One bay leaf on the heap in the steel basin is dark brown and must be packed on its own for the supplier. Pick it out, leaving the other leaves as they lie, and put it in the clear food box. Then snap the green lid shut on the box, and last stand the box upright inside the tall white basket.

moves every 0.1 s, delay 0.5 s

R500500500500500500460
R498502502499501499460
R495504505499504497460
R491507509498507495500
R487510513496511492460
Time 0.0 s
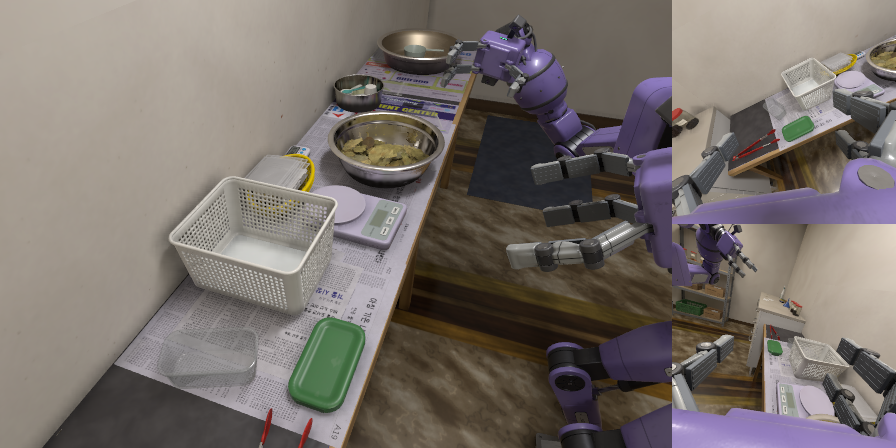C540 R572598480449507415414489551128e655657510 L550577342423550539551514585128e594605257

R483513516495513490460
R482514517495514490460
R482515518495515489460
R483514517495515489460
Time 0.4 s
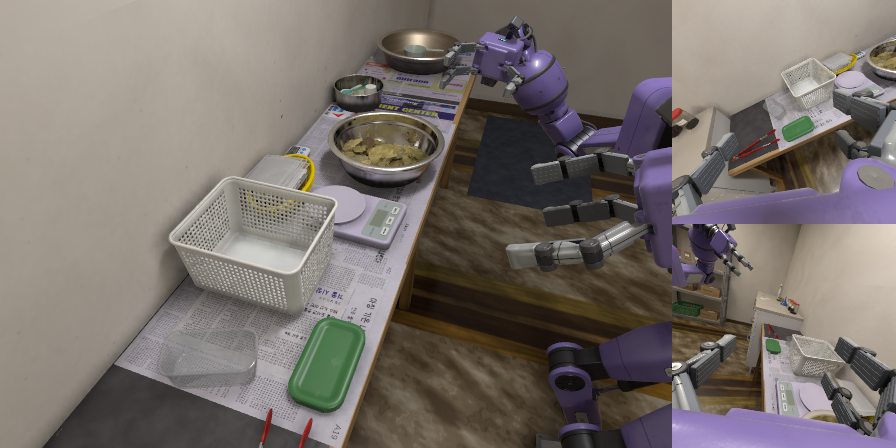C540 R571600481445508417416492554118e656657510 L550577342423550539551514585128e594605257

R483513516495515489470
R484514516495515490500
R485514516495515490500
R485513515495515489500
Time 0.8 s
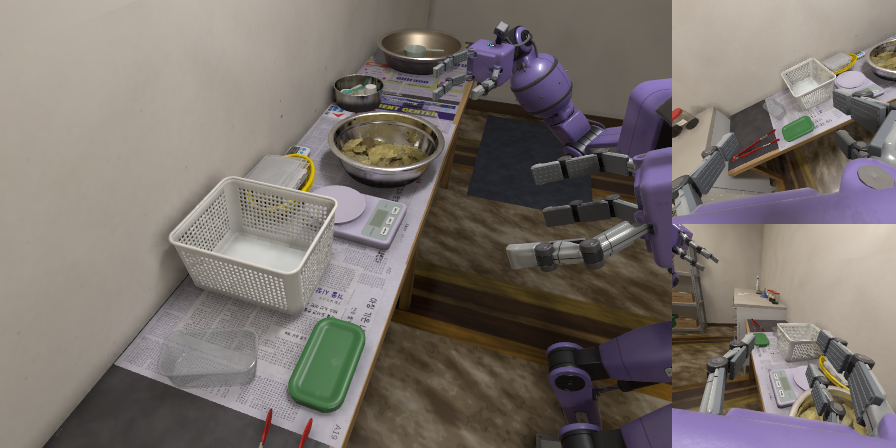C540 R563605488431511428428508569076e662657510 L550577342423550539551514585128e594605257

R486512514495515489500
R487512514495515489500
R487512514494515489500
R487512513494515490500e503484507
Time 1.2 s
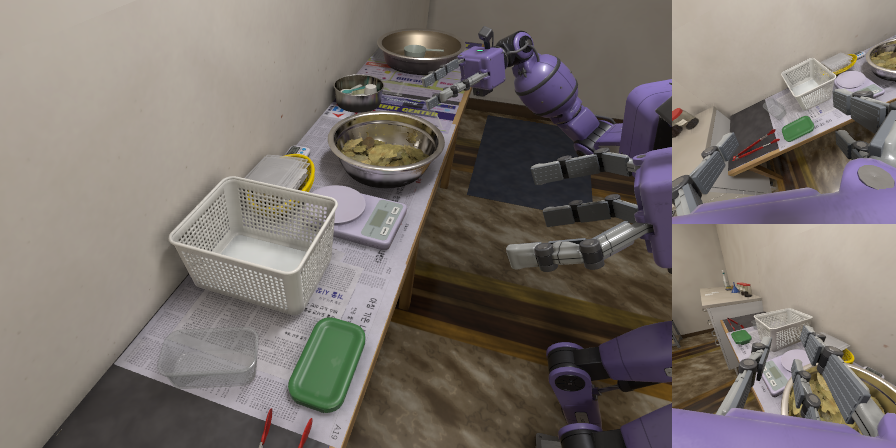C540 R556612496419518444448525582037e668654511 L550577342423550539551514585128e594605257

R488512512495515490500e501482508
R488512512495515489500e499479509
R489511512495514489500
R490510512495514489500
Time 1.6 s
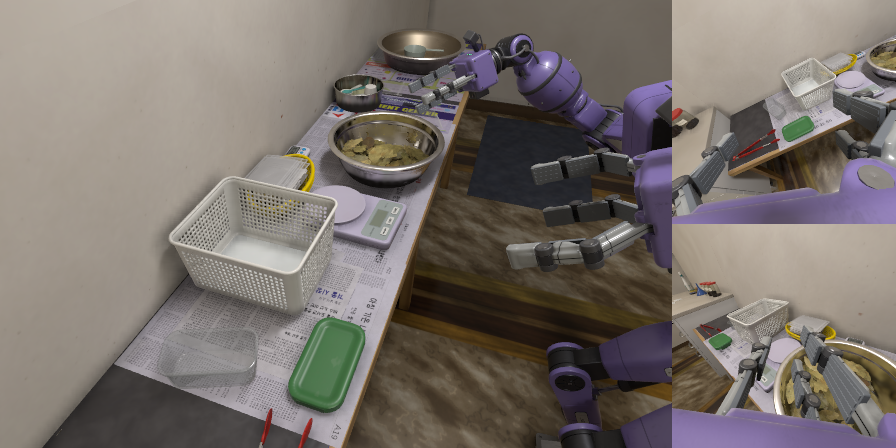C540 R550617502412529461473538588037e673648514 L550577342422550539551514585128e594605257

R490511511495515489500
R490511511495515489500
R490511511495515489500
R490510511494515489500
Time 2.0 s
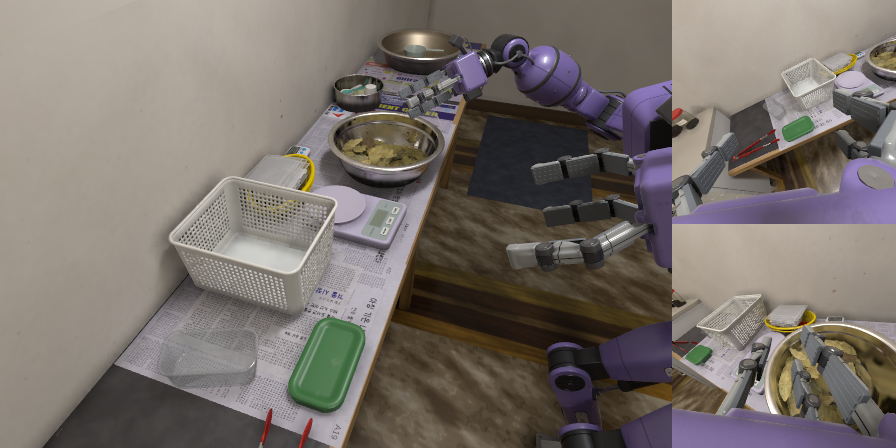C540 R544622508411540478500548588037e673639518 L550577342422550539551514585128e594605257

R491510510494515489500
R492510509495515489500
R492510509495514489500
R491510509495514489500
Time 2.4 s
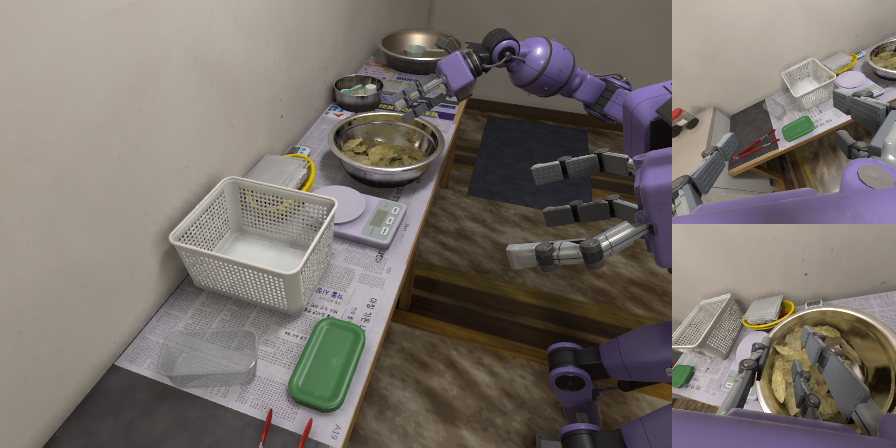C540 R540627513416554493527553581037e670629522 L550577342422550539551514585128e594605257

R491511509495515489500
R492510508495515489500
R494508506495512491500
R496505506497509494500
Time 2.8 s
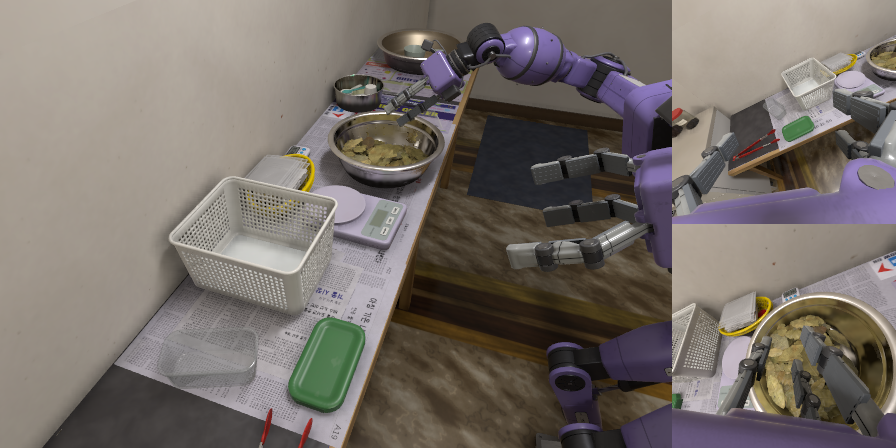C540 R536632517426567506553552567037e662617525 L550577342422550539551514585128e594605257

R497505506498507495500e486485497
R497504505497507495500e484509500
R496507505496509494500e480528502
R494509507496511491500
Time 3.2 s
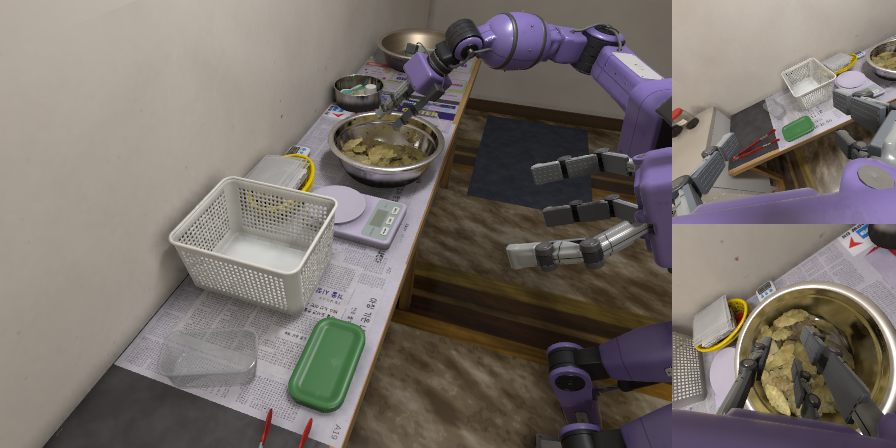C540 R532637521441579515574546549037e652599526 L550577342422550539551514585128e594605257

R492509507496513490500
R493511505495513490500
R494508505496512491500
R496505504498508494500
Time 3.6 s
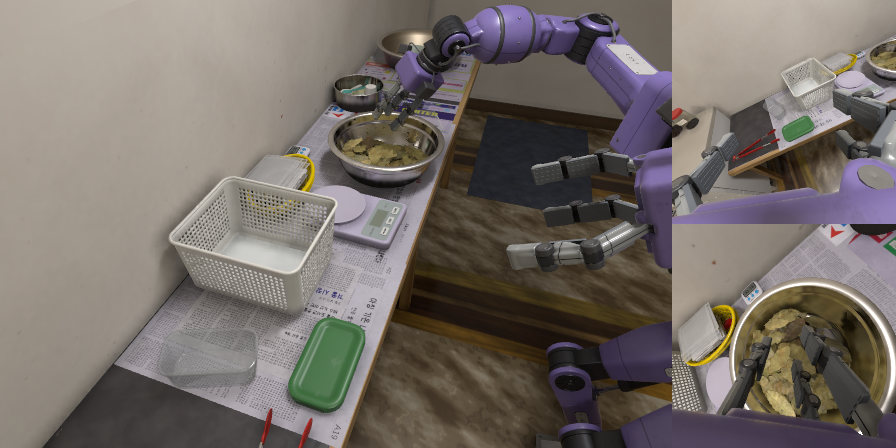C540 R531639523450585518583541537037e646592524 L550577342423550539551514585128e594605257

R498503502499505497500
Re497498500
hold
hold
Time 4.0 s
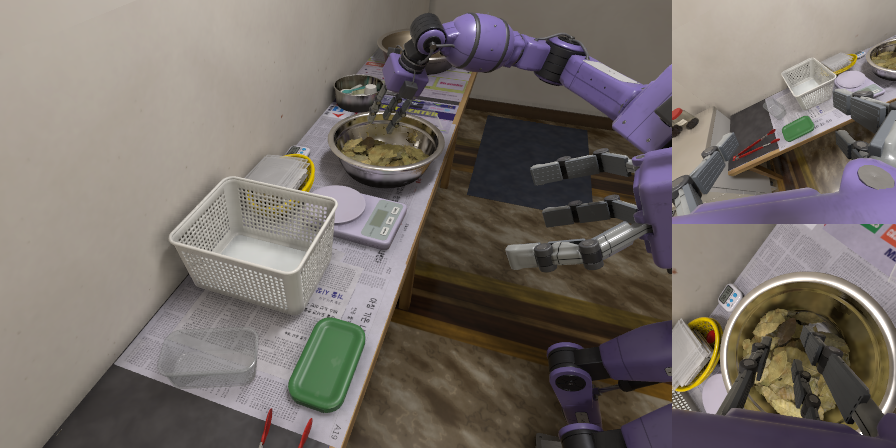C540 R528643526466592519594531517037e632605523 L550577342422550539551514585128e594605257

R500498501500500500500
hold
hold
hold
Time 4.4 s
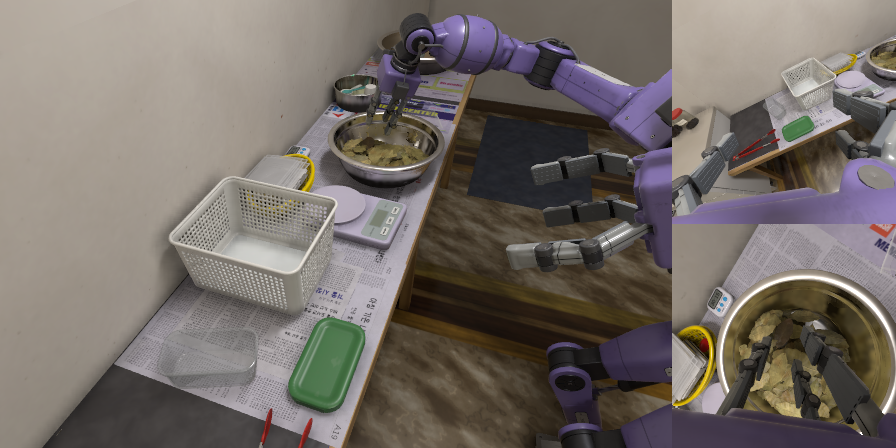C540 R527644527472594520596526510037e626607521 L550578342423550539551514585128e594605257

R499502502499500498500
R497504505497500496500
R494507509495500493500
R493509513493500490500
R492510515492500488500
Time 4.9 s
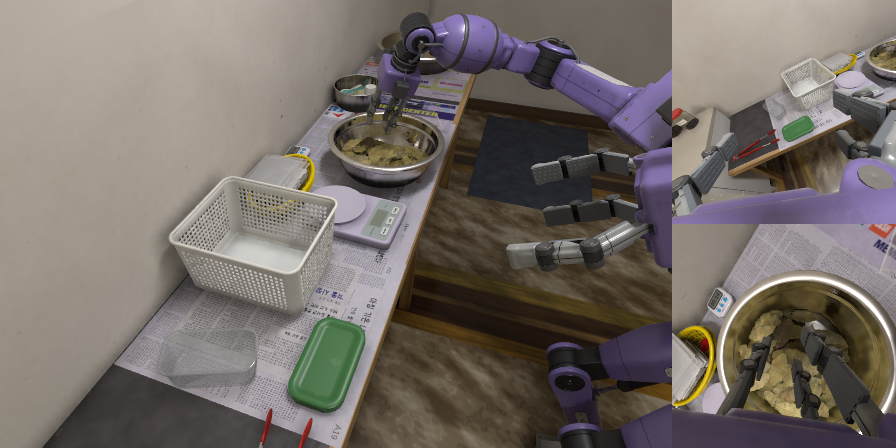C540 R527644527472594520596526510037e626606522 L550577342423550539551514585128e594605257

R491512515492500487500
R491514514492501488500
R493515512493501490500
R496514508496500493500
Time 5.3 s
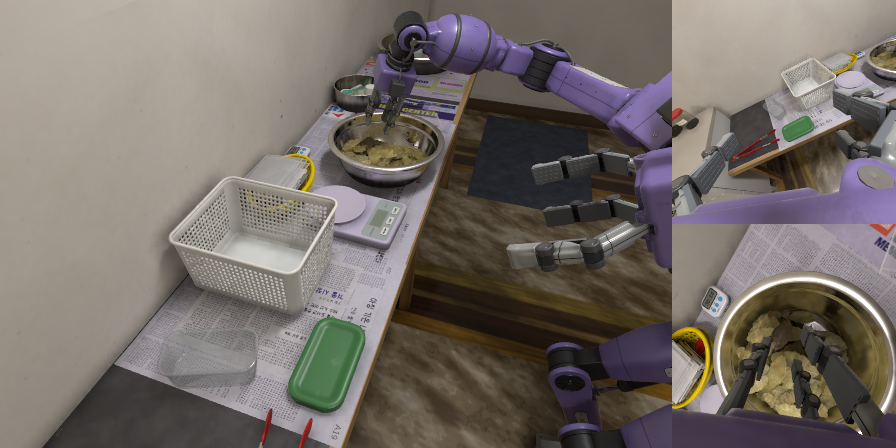C540 R526645530478596516597521510037e621608520 L550577342422550539551514585128e594605257

R498513504
R500508502
hold
hold
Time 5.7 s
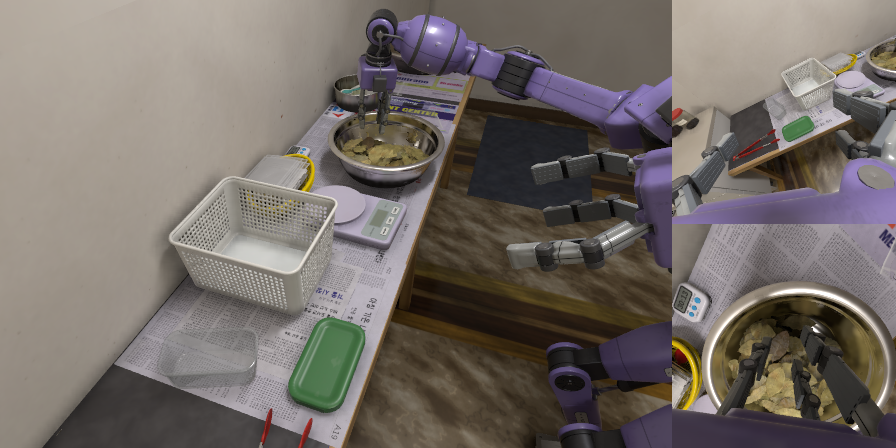C540 R522650536496600502600503508037e603609511 L550577342422550539551514585128e594605257

R499500500
hold
hold
hold
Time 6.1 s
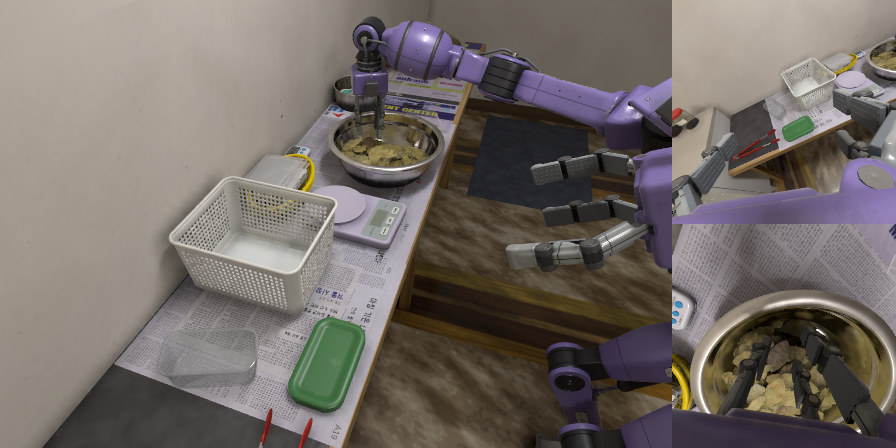C540 R521656538503600498600497508037e595608506 L550577342422550539551514585128e594605257

R499504499
R499508498
R499509498
R499507500
